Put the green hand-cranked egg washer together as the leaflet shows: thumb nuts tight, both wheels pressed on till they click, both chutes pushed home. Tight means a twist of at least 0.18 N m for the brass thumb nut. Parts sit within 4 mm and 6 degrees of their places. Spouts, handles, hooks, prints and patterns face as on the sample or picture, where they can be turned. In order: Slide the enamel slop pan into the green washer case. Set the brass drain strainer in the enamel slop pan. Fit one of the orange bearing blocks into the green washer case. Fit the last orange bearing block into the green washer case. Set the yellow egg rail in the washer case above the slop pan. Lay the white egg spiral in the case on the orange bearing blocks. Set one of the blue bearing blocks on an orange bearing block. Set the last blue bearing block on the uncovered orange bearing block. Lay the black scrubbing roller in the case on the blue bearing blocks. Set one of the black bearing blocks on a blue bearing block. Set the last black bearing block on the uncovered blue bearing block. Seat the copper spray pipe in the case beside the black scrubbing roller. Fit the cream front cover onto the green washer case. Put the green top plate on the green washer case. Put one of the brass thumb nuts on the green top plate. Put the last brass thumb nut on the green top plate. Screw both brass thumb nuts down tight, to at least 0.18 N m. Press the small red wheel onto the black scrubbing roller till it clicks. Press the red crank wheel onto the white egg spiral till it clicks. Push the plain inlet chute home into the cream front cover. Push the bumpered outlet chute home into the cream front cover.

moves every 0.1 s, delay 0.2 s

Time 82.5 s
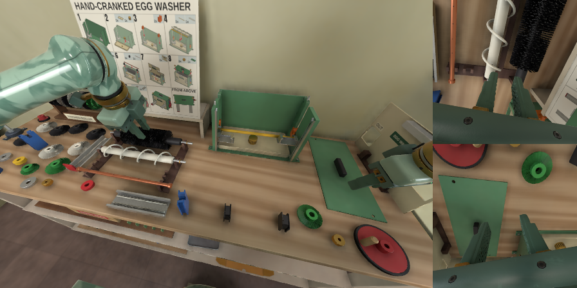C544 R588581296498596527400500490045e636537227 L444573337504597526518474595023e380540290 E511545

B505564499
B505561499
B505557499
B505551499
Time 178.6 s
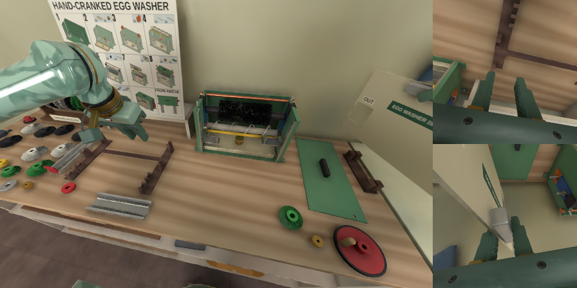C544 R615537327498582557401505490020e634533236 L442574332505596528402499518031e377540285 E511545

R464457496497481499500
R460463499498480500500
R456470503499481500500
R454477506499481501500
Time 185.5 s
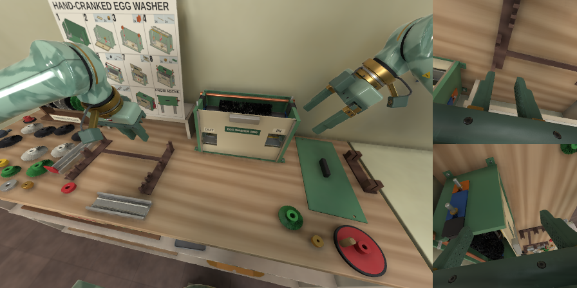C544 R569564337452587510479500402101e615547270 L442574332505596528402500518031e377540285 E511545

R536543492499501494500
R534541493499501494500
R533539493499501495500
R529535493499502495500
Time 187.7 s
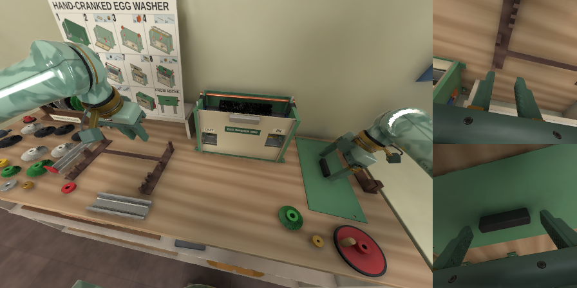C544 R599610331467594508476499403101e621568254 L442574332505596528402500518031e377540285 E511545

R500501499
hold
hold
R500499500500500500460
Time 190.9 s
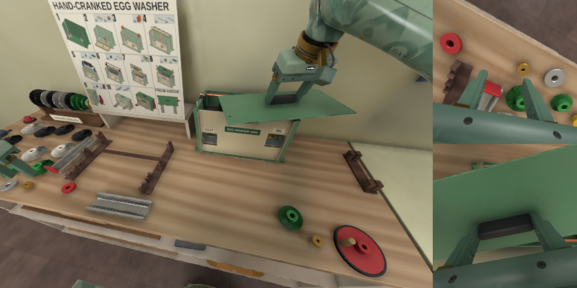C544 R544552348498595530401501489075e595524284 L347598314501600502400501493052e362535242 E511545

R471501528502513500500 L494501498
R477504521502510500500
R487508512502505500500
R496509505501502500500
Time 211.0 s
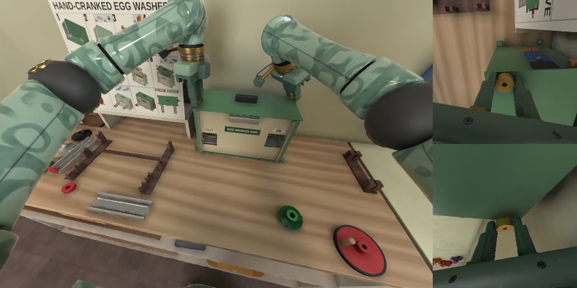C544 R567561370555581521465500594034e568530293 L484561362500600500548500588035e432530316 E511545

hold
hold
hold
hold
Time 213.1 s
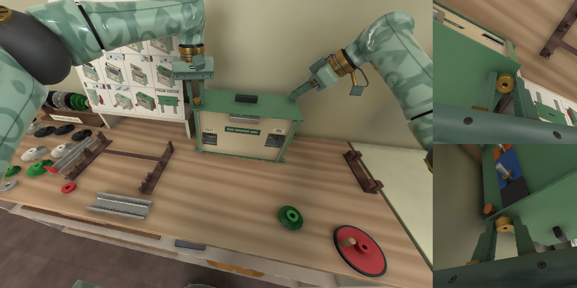C544 R565561370452581534442499418025e597543284 L484561361500600499400500491024e432513312 E511545

R503500500500556500500 L500499499500557500500
R503500499500559500500 L500499499500560500500
R502500499500560501500 L500499499500560500500
R502500499500560501500 L499499499500560500500
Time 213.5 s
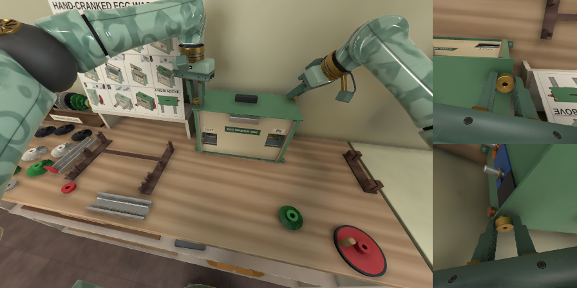C544 R566561371478581554407501462025e604544280 L484561361500600500411500546024e431518313 E511545

R502500499500559501490 L499499499500560499500
R501500499501557500500 L499499499500557499500
R501500499501549500500 L499499499500549500500
R501500499501540500500 L500499499501541500500
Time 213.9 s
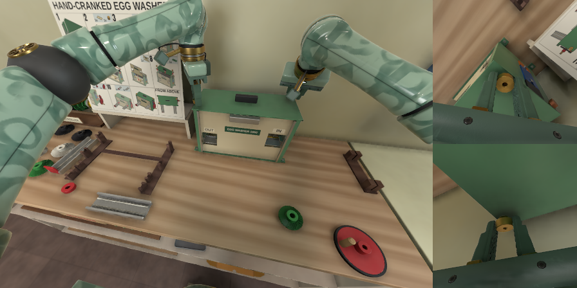C544 R567561371528581551412500548024e593535286 L484561361500600500480500598024e431525315 E511545

R500500499501535500510 L500499499501536500510
R500499499500524500508 L500499500500524500500
R499500499500510500500 L500500500500510500500
R500500500501492500500 L501500499500492500500
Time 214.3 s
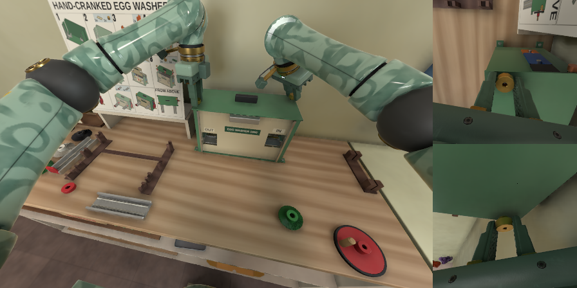C544 R567561370554581524459500591033e569530293 L483561361500600500543500590034e432529316 E511545

R500500500501476500500 L501499498500476500500
R500499500500468500500 L501499498500468500500
R499500500499462500500e553509485 L500499499500462500500
R498500500499452501500 L499499500500452500500
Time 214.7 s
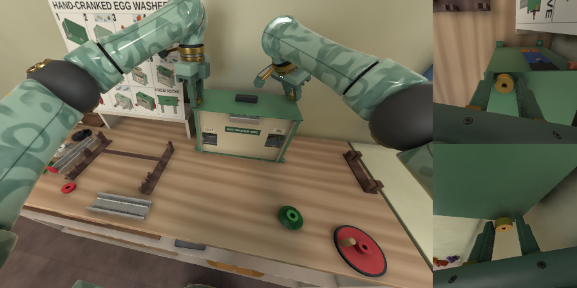C544 R567561371553580528453500588032e573530292 L484561361500600500537500593034e432529316 E511545

R499500500500444501500 L500499500500444500500
R499499500500440501500 L501499499500441500500
R498499500500440500500 L500499499500441500500
R497499499500440500500 L499499499499441500500
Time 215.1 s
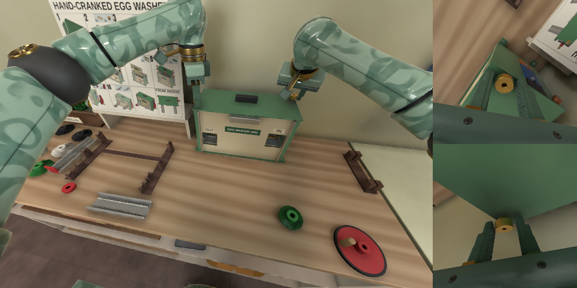C544 R567561371523581554408500539032e596537285 L484561361500600500469500595034e431523315 E511545

R498499499501441501500 L499499500499442500500
R499499499501443501500 L500499500500443500500
R499500499501449500485 L500499499500450500485
R498499499501468500500 L499499499500469500500
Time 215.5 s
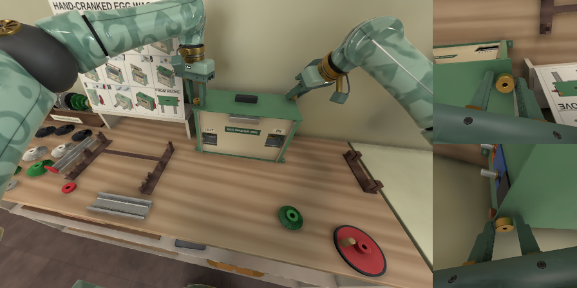C544 R566561371473581552411500454032e604544280 L484561361500600500408500538034e431516313 E511545

R500499500501493500500 L499500500500493500500
R501499501500522499500 L500500500500522500500
R502499501500544499500 L500500499500544500500
R502499501500556499500 L500500499500555500492
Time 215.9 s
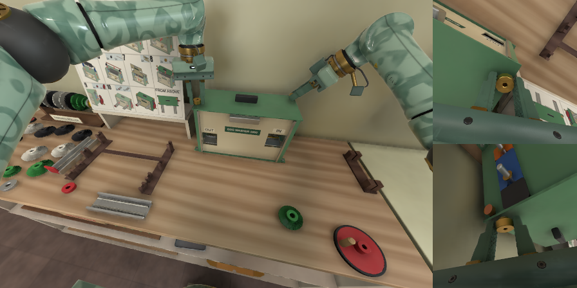C544 R565561370452581534441499419025e598543284 L484561361500600500400500492025e432513312 E511545

R502499500500559500500 L501500499500560500500
R502499500501559500500 L500500499500561499500
R502499500501559500500 L500500499500560499500
R502499500501559500500 L500500499500560500500
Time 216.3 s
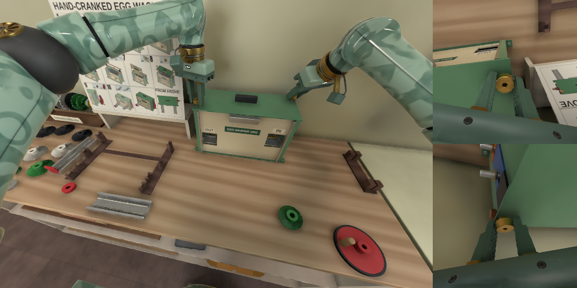C544 R566561371489582557402500480025e604542280 L484561361500600500421500561025e431519314 E511545

R501499499501559500500 L500500499500559500500
R501499499502551499500 L500500499500551500500
R501499499502541499500 L500500499500542500500
R501499500501537499510 L501500499500537500510
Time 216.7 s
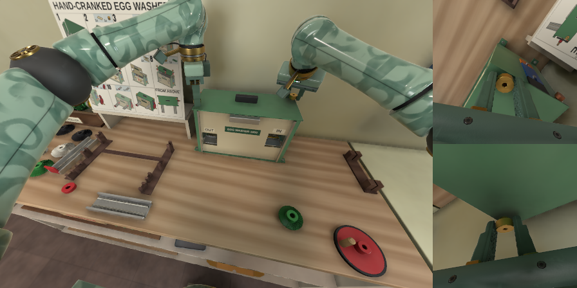C544 R567561371536582545422500562025e588533288 L484561361500600500497500600025e431525315 E511545

R500498499501528499506 L501500499500528499508
R499498499501514499500 L500500500500514499500
R500499500501495500500 L500499499500496500500
R501499501501478500500 L501498499500478501500e500497499
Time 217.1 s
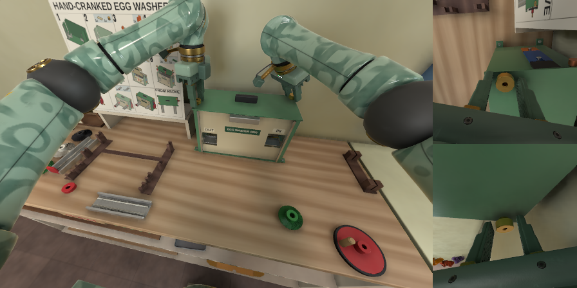C544 R567561370555581520465500594031e565529293 L484562361500600500549500587035e432529316 E511545

R501499500500469500500 L501498499500468500500
R500500500500464500500 L500500499500464500500
R498500500500454500500 L499499499500455500500
R499500500500445500500e557519477 L500499499500445500500
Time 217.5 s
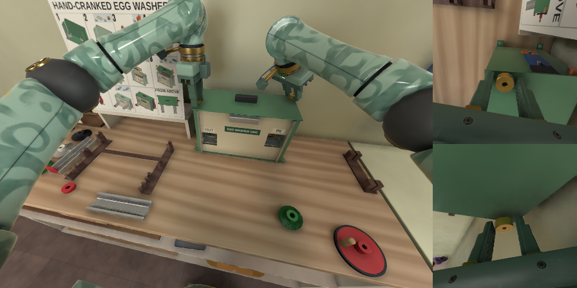C544 R567561371549581533444500583031e577530292 L484561361500600500527500596033e432528316 E511545

R500499499500441500500 L501498499500441500500
R498499499500440500500 L500499500500441500500
R497499500500439500500 L499499500500441500500
R498499500500440501500 L499499500499441500500
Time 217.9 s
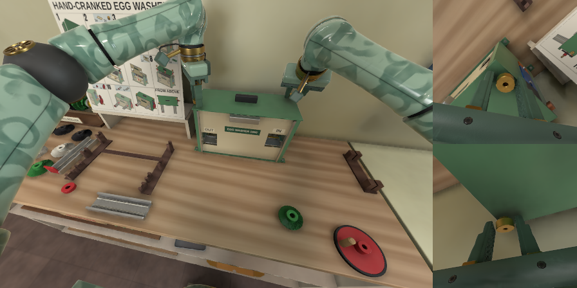C544 R566561371514581557403501522031e599538283 L484561361500600500453500588033e431522314 E511545

R499499499501443501500 L499499499499443500500
R499499499501446501486 L500499499500447500485
R498500498501464500500 L500499499500465500500
R500499499501485499500 L499500500500485500500
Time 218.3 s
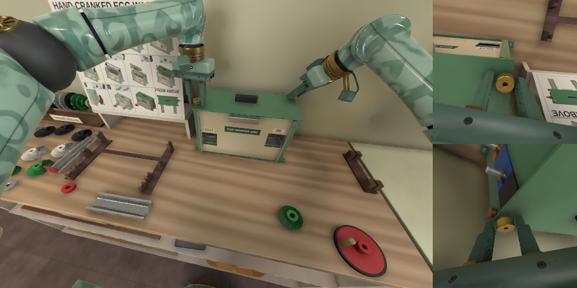C544 R566561371465581547420500440031e603544280 L483561361500600500402500522033e431515313 E511545

hold
R500499500501500499492
L500500500500501500494
hold
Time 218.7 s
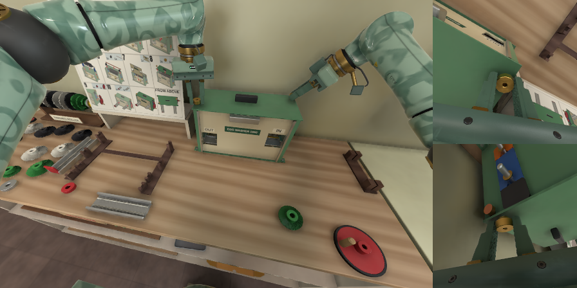C544 R565561370451581533444499417024e597541284 L484561361500600500401500489024e431513312 E511545

hold
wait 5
R501498501500521500500 L500500500500522500500
R502499501500543500500 L500500500500543500500
R503499501500554500500 L501500500500554500500
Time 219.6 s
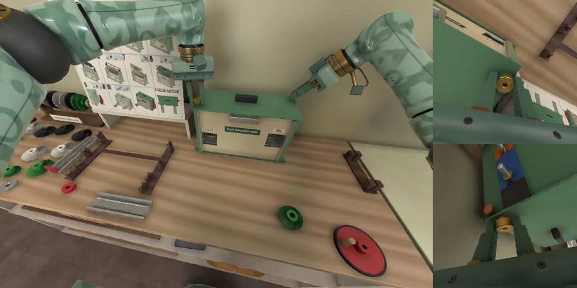C544 R565561370451581533444500417024e597542284 L484561361500600500401500490024e432513312 E511545

R503499500500557500500 L501500500500557499500
R502499500500559500500 L501500500500559499500
R502499500500559500500 L500500500500560499500
R502499500500559500500 L500500500500560499500
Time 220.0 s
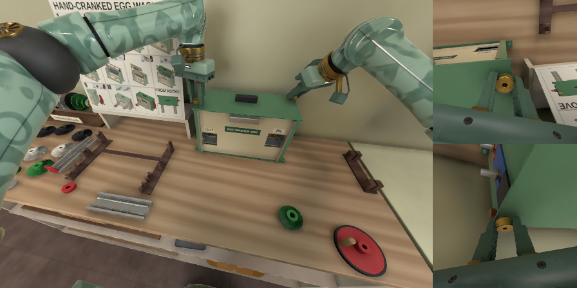C544 R566561371486581557403500475024e605542279 L484561361500600500418500557024e431519314 E511545

R501499500501559500500 L500500499500560499500
R501499499502552500500 L501500499500553499500
R501498499502542499500 L501500499500543500500
R501498500501536500500 L501500499501537500500
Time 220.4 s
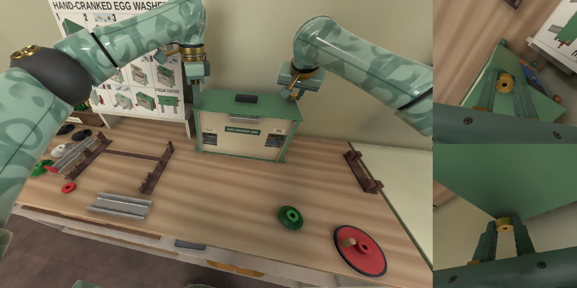C544 R567561371535581546419501559024e590532288 L484561361500600500492500600024e432525315 E511545

R500498500500530500510 L501500499501531499510
R500498500501517500508 L501500499500518499500
R498500499501501500500 L500500499500502500500
R500500500500483500500 L501499499500484501500
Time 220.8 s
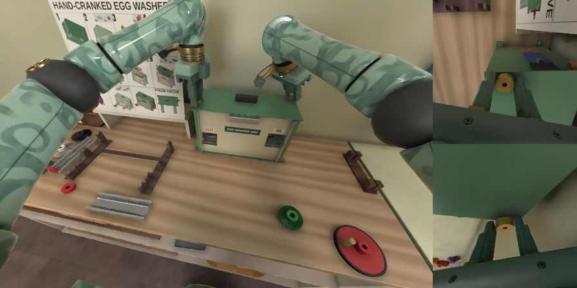C544 R568560371555581522463500593034e566528293 L484561361500600500546500589034e432530316 E511545

R501500500500472500500 L501498499500472500500
R500500499500467500500 L500498499500467500500
R498501500500459501500 L499499499500459500500
R498501500499448501500 L500499499500448500500
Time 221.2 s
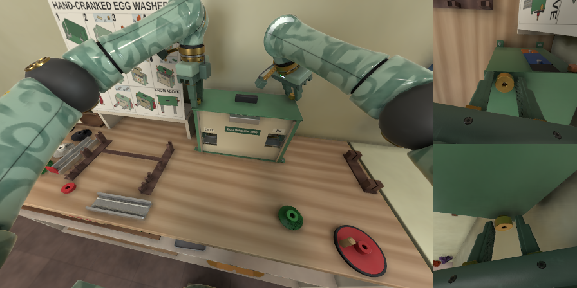C544 R567560371551580531448500585032e575529292 L484561361500600500531500595034e432528316 E511545

R499500500500442500500e553521476 L501499500500442500500
R499499500500440500500 L500499500500441500500
R498499500500439500500 L499499499500440500500
R498499500500439501500 L499499499500440500500
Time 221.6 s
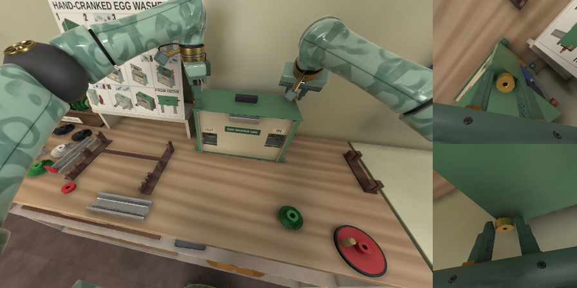C544 R567561371519581556405501531032e598536284 L484561361500600500462500592034e431522314 E511545

R498499500500442501500 L500499500500442500500
R498499499501444501500 L500499500500445500500
R497499498501456501485 L499499499500457500485
R498499498501477500500 L499499499500477499500
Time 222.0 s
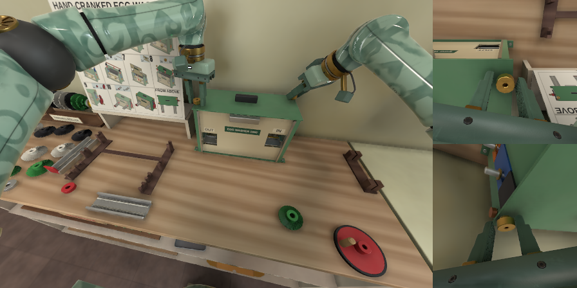C544 R566561371469582549415500447032e604543280 L484561361500600500405500530034e431515313 E511545

R501499500501505499500 L500499499500505499500
R502499501500531499500 L500499499500531500500
R503499501500548499500 L501499499500547500500
R503499500500555499500 L501499499500554500492
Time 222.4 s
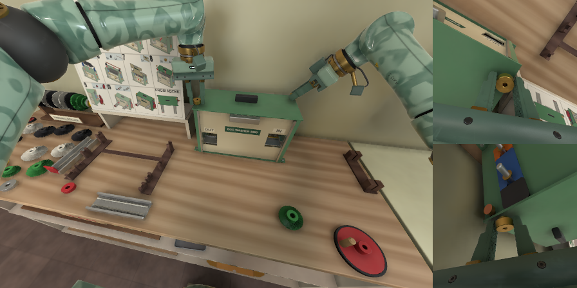C544 R565561370453581536439499421025e599542283 L484561361500600500400500496025e431513312 E511545

R503499500501556500500 L500499499500557500500
R502499499501557501490 L500499499500559500500
R502499499500559501500 L500499499500560500500
R502499499500559500500 L500499499500559499500
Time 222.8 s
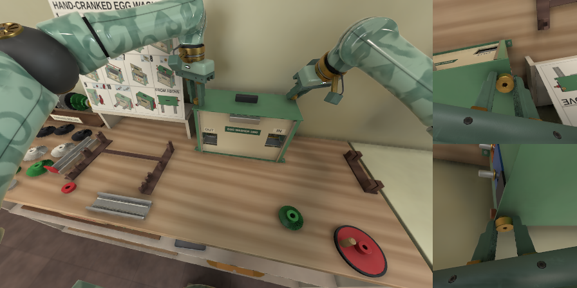C544 R566561371492581558401501484024e605540279 L484561361500600500424500565025e431519313 E511545

R501499498501557499500 L500499499500557499500
R501499498501548499500 L500499499500548500500
R500499498501539500500 L501499499500540500500
R500499499501535500510 L501499499500535500510
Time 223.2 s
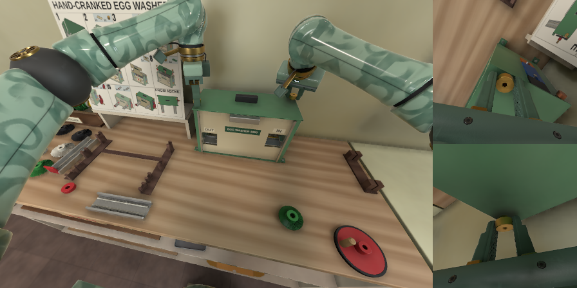C544 R567561371538581544424501565024e588531288 L484561361500600500500500600025e431525315 E511545

R499499499501525500508 L501499499500525500508
R498499499501512500500 L500500500500512500500
R500500500500493500500 L500500499500494500500
R500499500500477500500 L501499499500478500500
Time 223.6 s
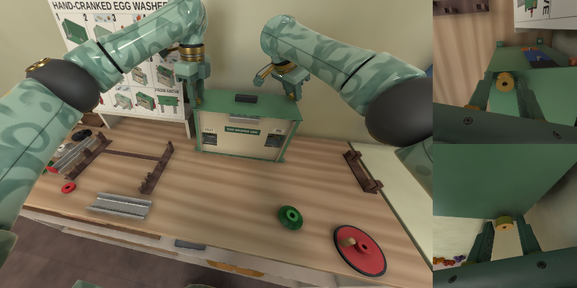C544 R568561370556580521465500594033e565528293 L484561361500600500549500587034e433529316 E511545

R500500500500469500500 L501499499500469500500e499495499
R499500500500464500500 L501499499500464500500
R498501500500455501500 L499500499500455500500
R499500500499445501500 L499499499500446500500
